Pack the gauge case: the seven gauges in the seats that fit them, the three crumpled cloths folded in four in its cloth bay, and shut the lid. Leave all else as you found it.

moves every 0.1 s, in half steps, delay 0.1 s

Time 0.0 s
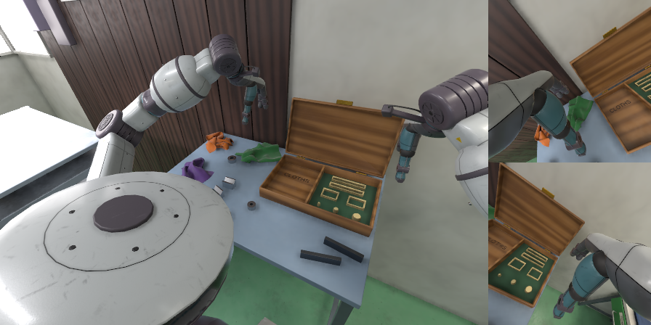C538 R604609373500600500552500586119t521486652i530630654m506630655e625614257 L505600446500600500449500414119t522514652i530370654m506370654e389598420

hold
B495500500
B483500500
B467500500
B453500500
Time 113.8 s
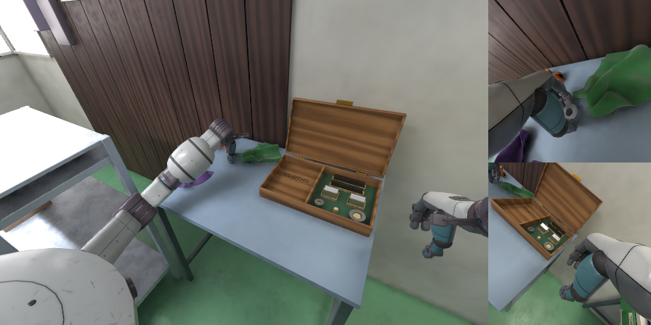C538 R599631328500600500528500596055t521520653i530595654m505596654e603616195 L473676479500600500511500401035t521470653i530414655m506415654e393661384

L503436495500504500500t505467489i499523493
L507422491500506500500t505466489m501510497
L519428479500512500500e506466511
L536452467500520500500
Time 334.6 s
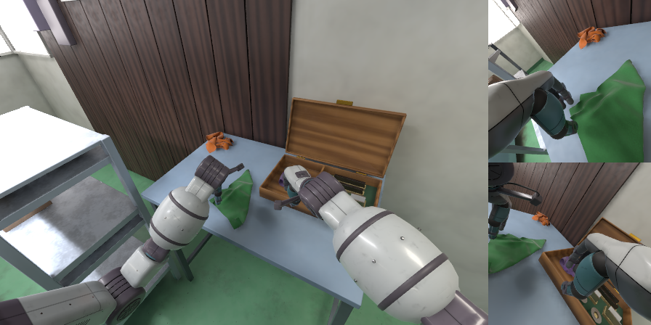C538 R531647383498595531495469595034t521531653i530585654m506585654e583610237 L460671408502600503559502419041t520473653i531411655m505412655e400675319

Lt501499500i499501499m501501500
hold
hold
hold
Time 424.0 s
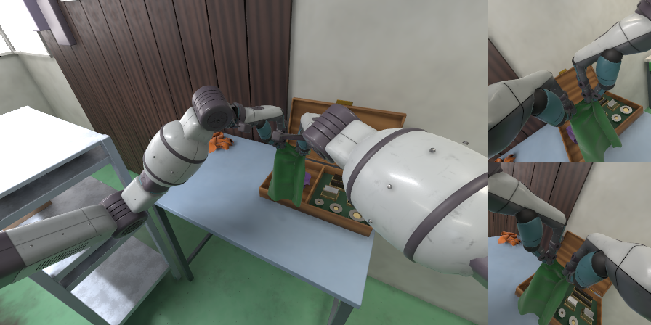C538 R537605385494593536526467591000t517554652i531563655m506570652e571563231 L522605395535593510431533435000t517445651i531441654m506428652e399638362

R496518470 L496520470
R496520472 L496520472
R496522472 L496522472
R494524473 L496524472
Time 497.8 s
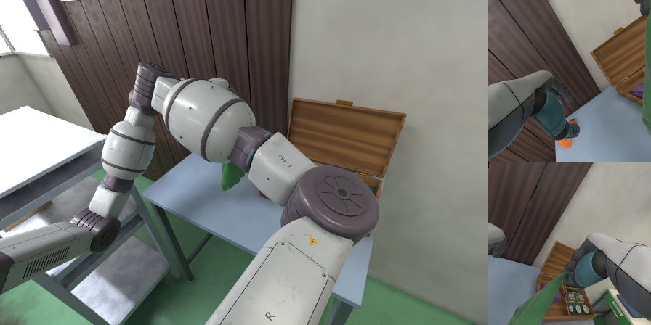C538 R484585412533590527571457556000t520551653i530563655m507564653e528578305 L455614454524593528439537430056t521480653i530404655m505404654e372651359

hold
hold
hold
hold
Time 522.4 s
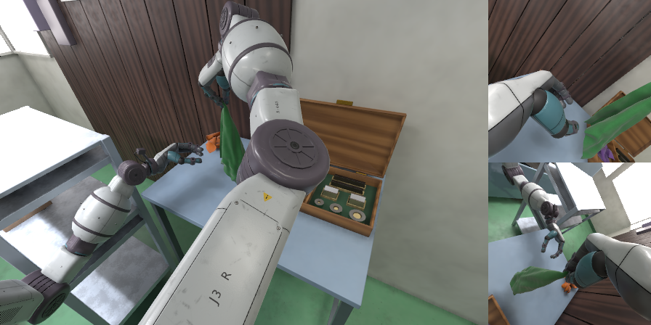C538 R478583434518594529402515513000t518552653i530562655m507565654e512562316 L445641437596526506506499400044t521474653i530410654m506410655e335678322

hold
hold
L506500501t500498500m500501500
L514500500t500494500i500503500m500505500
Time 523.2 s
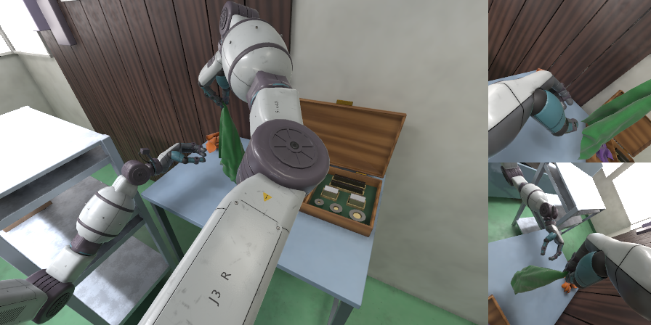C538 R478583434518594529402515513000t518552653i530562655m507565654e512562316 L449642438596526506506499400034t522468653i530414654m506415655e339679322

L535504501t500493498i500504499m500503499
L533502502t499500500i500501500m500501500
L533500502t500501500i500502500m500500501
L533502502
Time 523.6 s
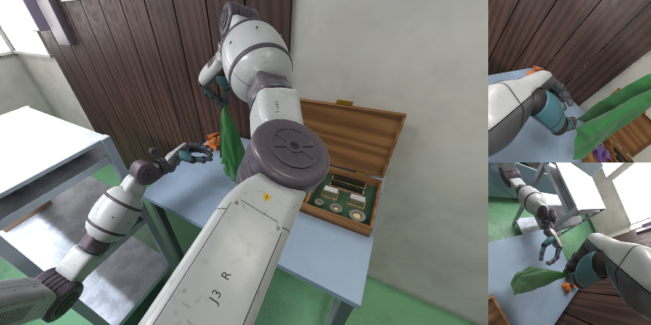C538 R478583434518594529402515513000t518552653i530562655m507565654e512562316 L456642438596526506506499400026t522464652i530417654m506418654e345679323

L533506502
L533506502
L533506502
L533506502
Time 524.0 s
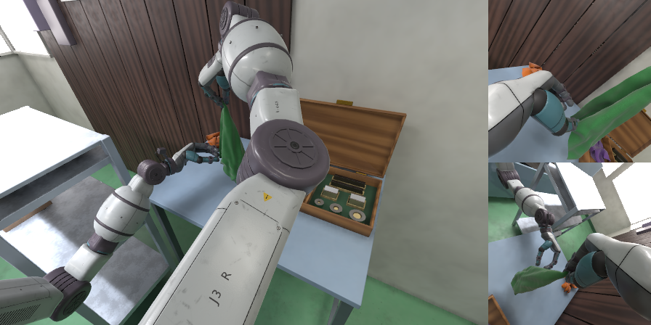C538 R478583434518594529402515513000t518552653i530562655m507565654e512562316 L464643438596526506506499400030t521467653i530417655m506417655e353680324

L527508502
L518506501
L508502501
L502500500
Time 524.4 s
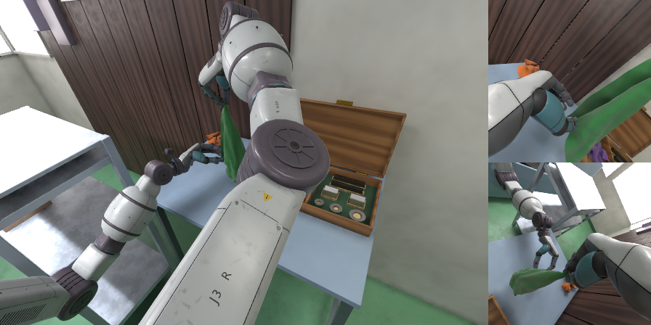C538 R478583434518594529402515513000t518552653i530562655m507565654e512562316 L469644439596526506506499400030t521467653i530417655m506417655e356680324

hold
hold
hold
hold
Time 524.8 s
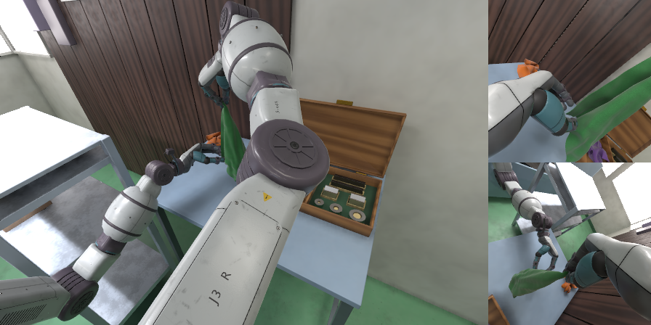C538 R478583434518594529402515513000t518552653i530562655m507565654e512562316 L469644438596526506506499400030t521467653i530417655m506417655e356680324

hold
hold
hold
hold
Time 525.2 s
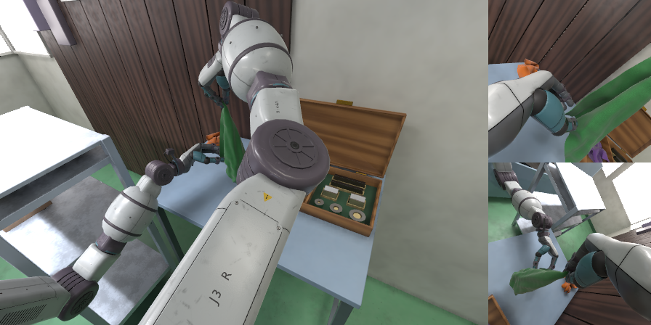C538 R478583434518594529402515513000t518552653i530562655m507565654e512562316 L469644438596526506506499400030t521467653i530417655m506417655e356680324

hold
hold
hold
hold
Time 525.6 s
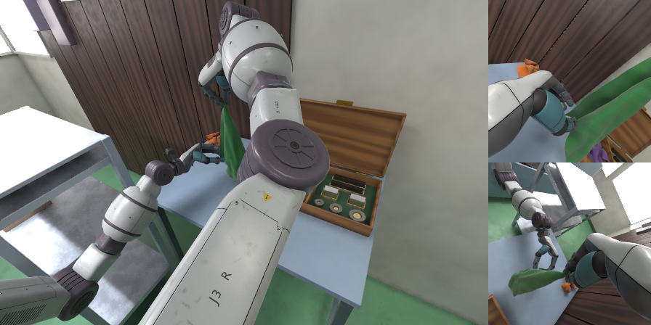C538 R478583434518594529402515513000t518552653i530562655m507565654e512563316 L469644438596526506506499400030t521467653i530417655m506417655e356680324

hold
hold
hold
hold
hold
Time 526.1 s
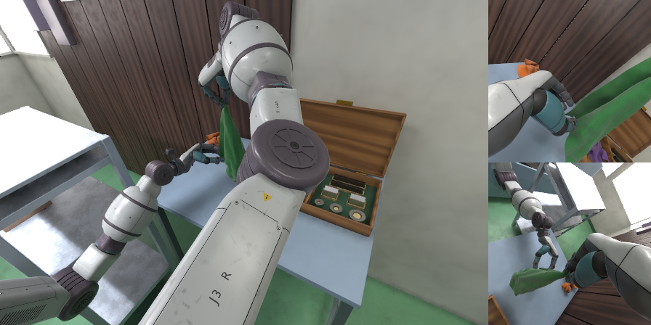C538 R478583434518594529402515513000t518552653i530562655m507565654e512562316 L469644438596526506506499400030t521467653i530417655m506417655e356680324

hold
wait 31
L502498500
L506496499
L508494501
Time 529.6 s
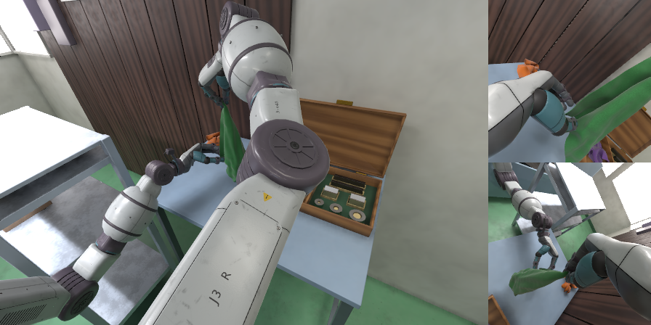C538 R478583434518594529402515513000t518552653i530562655m507565654e512562316 L469644438596526506506499400030t521467653i530417655m506417655e357680324

L506494501
hold
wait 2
Lt500499500i500501500m500502500
Lt500496500i500505500m500506500
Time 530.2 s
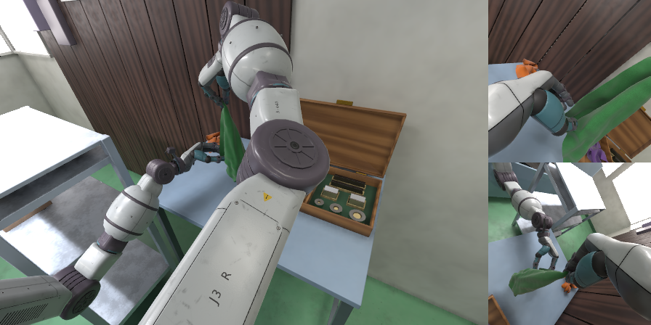C538 R478583434518594529402515513000t518552653i530562655m507565654e512562316 L470643439596526506506499400030t521467653i530417655m506417655e358680325

hold
Lt500496500i500505500m500506500
Lt500496500i500505500m500506500
Li500505500m500506500
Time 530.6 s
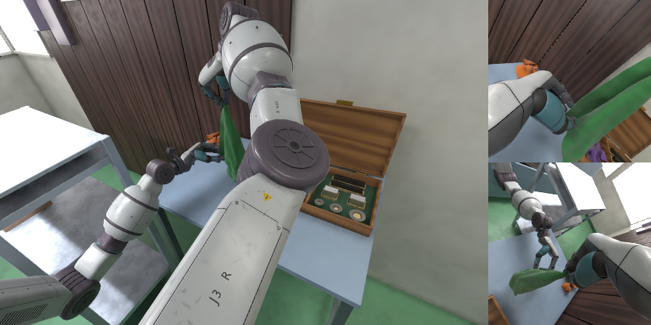C538 R478583434518594529402515513000t518552653i530562655m507565654e512562316 L470643439596526506506499400019t522463653i530422655m506424655e358680325

Lt500496500i500505500m500506500
Lt500496500i500505500m500506500
Lt500496500i500505500m500506499
Lt500496500i500506500m500506499
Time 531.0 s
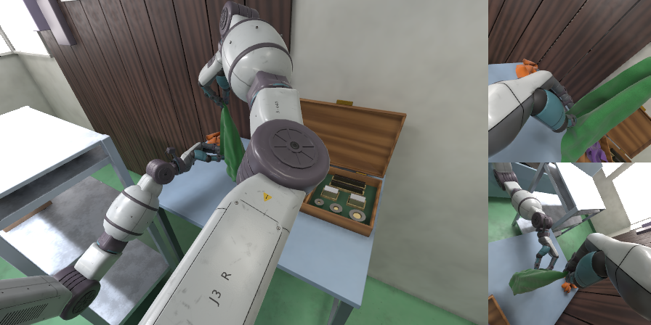C538 R478583434518594529402515513000t518552653i530562655m507565654e512562316 L470643439596526506506499400009t522459653i530428655m506430655e358680325

Lt499496500i500506500m500506500
Lt499496500i500506500
Lt500496500i500506499m500504500
Lt500495500i500505499
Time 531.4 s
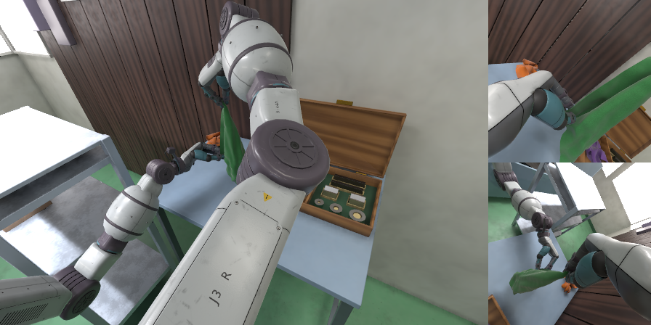C538 R478583434518594529402515513000t518552653i530562655m507565654e512562316 L470643439596526506506499400000t521454653i530435655m506438655e358680325

Lt500494500
Lt500493500
Lt501486496i499511496m500504498
Lt503473489i499520492m501508495
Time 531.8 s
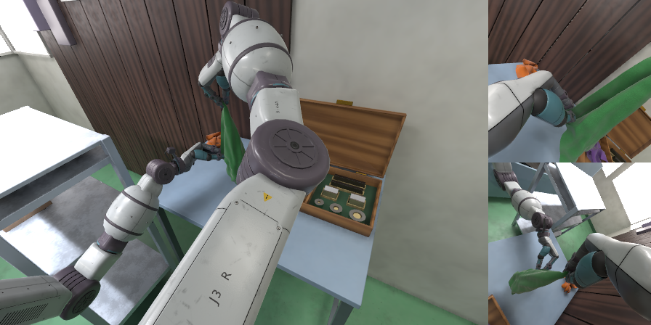C538 R478583434518594529402515513000t518552653i530562655m507565654e512562316 L470643439596526506506499400000t521452655i530435656m506439655e358680325

Lt505462482i498528487m501512493
hold
Li494524488
Li496526488
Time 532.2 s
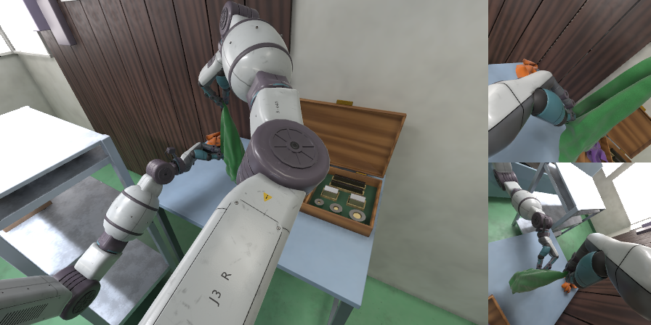C538 R478583434518594529402515513000t518552653i530562655m507565654e512562316 L470643439596526506506499400000t521451654i532437655m505442653e358680325

hold
hold
hold
hold
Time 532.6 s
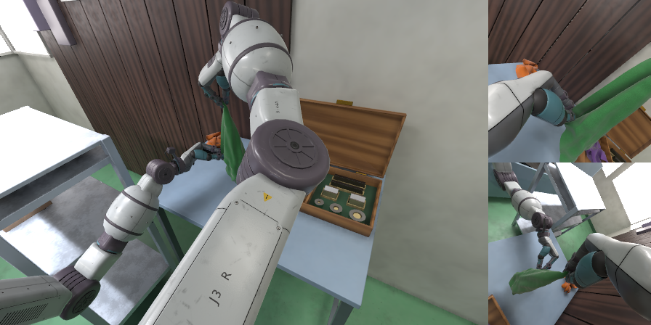C538 R478583434518594529402515513000t518552653i530562655m507565654e512562316 L470643439596526506506499400000t521451654i531437655m504442653e358680325

hold
hold
hold
hold
hold
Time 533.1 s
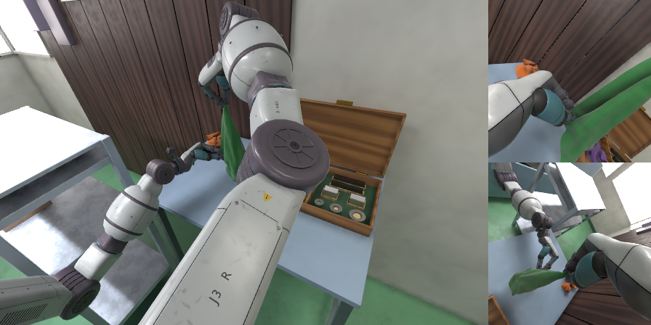C538 R478583434518594529402515513000t518552653i530562655m507565654e512563316 L470643439596526506506499400000t521451654i531437655m504442653e358680325

hold
hold
hold
hold
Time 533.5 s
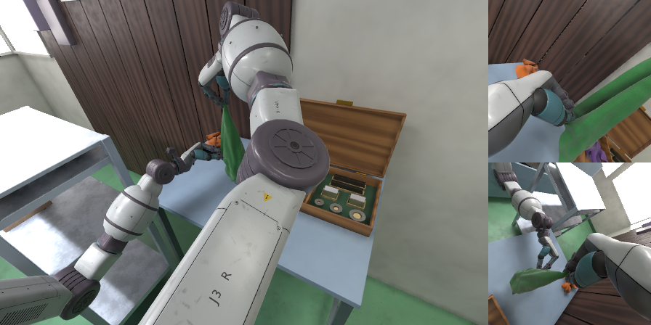C538 R478583434518594529402515513000t518552653i530562655m507565654e512563316 L470643439596526506506499400000t521451654i531437655m504442653e358680325

hold
hold
hold
hold
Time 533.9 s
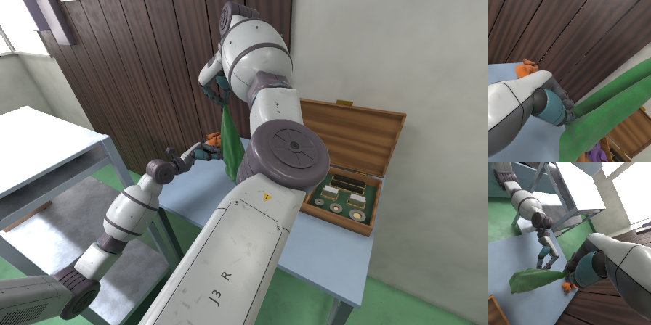C538 R478583434518594529402515513000t518552653i530562655m507565654e512563316 L470643439596526506506499400000t521451654i531437655m504442653e358680325

hold
R499498494500502502500 L505496505503504504500
R496498484501506506500e528504486 L512492511507508507500
R494498475501510508500 L517484520514512512500
R492500469501510510500 L523482523516514516500e475456564
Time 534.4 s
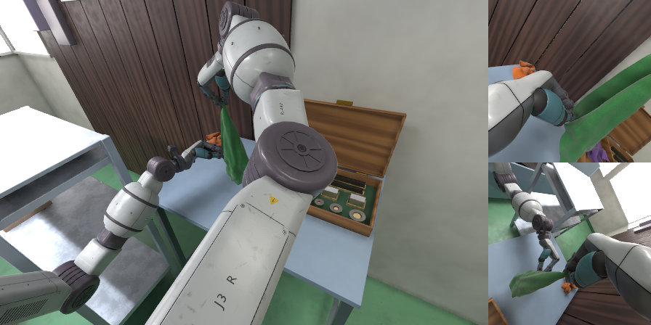C538 R477583432517594529402512517000t518552653i530562655m507565654e517564313 L472642440595530503501504400000t521451654i531437655m504442653e356676331

R491500467504512512500 L524476527519516518500
R489500467502512514500 L526478525519518518500
R489500465502512514500 L524478525519518518500
R489500465502512514500 L524476525521516517500
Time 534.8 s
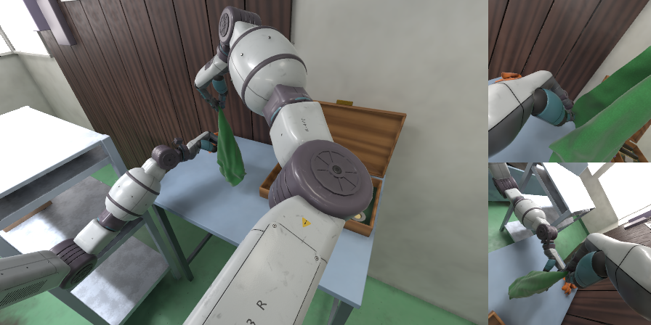C538 R475583426512595530403504525000t518552653i530562655m507565654e524568308 L477639445591540497490516402000t521451654i531437655m504442653e352668341

R491502465502510512500 L523476523521516517500
R489502467501508510500 L523474517519518518500
R489504467501508508500 L518472510519518518500
R489504467501508508500 L515472504519516518500
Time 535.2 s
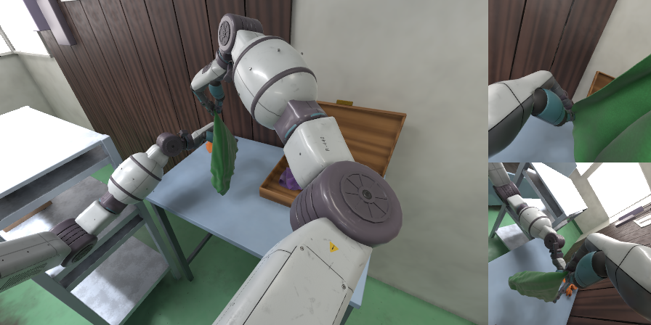C538 R473583419507595530405497532000t518552653i530562655m507565654e532573302 L481634449585552493476527407000t521450654i531437655m504442653e352658353

R489504465501508508500 L514472496519516518500
R489504465501508508500e528514472 L513468492521518517500
R489504465501506508500e528512472 L513468490521518517500
R489504465499506508500 L514470488519518518500
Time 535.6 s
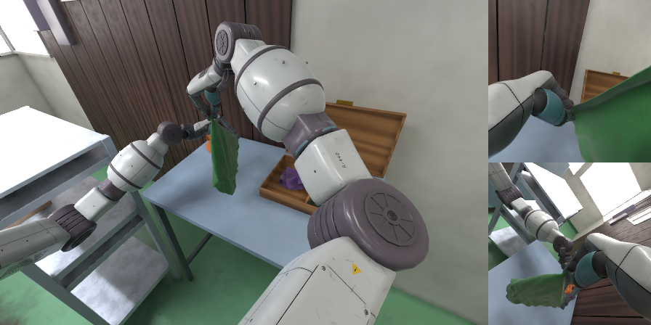C538 R470584412505595531408492538000t518552653i530562655m507565654e538577296 L483629448577564491461535415000t521450654i531437655m504442653e351649361

R489508465499508508500 L513472490519518518500
R492502469501508508500 L513468492519516518500
R492504473501506508500 L511474492516514514500
R495502478501504506500 L509482493512510511500
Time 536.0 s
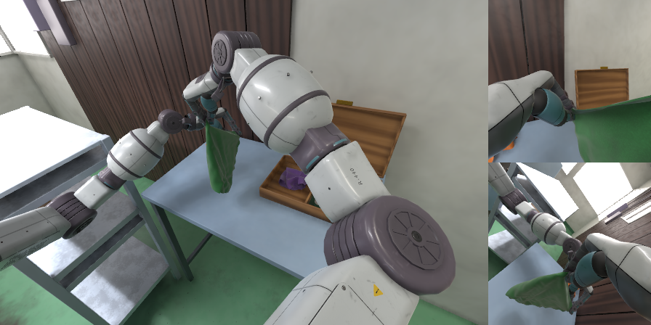C538 R468585405501595532410487542000t518552653i530562655m507565654e543580291 L486623446567574492447540425000t521450654i531437655m504442653e352641367

R496502488
L500498500
hold
hold
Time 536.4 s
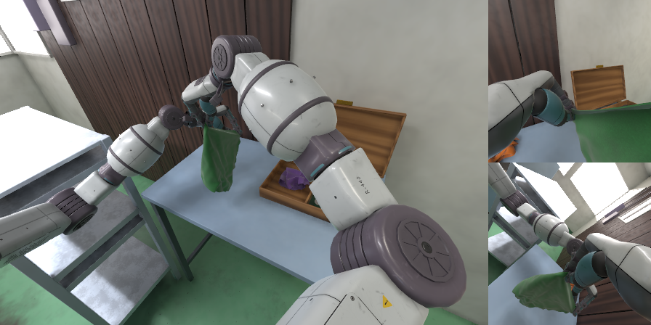C538 R468585403500595532411485543000t518552653i530562655m507565654e545581289 L486622446564576492443541428000t521450654i531437655m504442653e353638369

hold
Le508502497
L502500500e525518488
Le544534480
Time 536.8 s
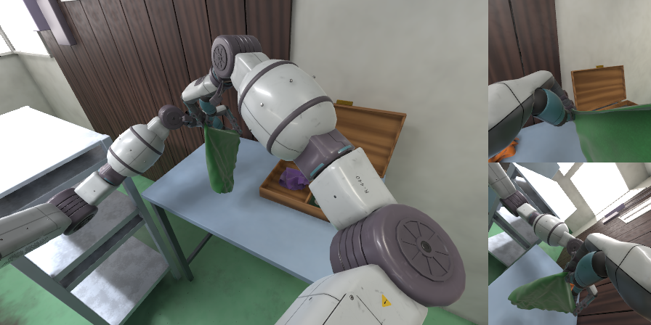C538 R468585403500595532411485543000t518552653i530562655m507565654e545581288 L486621446565576492443541429000t521450654i531437655m504442653e355639368

R500502500 L500504500500500502500e553544474
Le557540474
Le559536474
Le559532472
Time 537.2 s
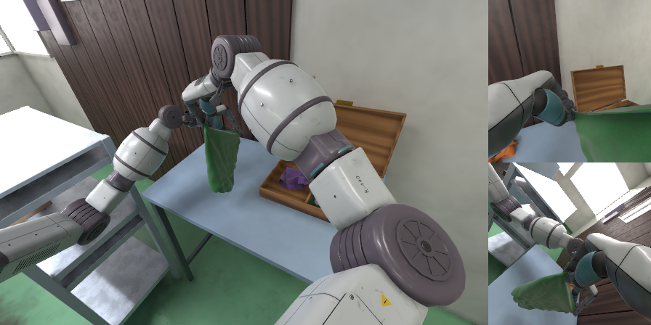C538 R468585403500595532411485543000t518552653i530562655m507565654e545581289 L486621446564576492443541429000t521450654i531437655m504442653e363646364

Le559528474
hold
hold
hold
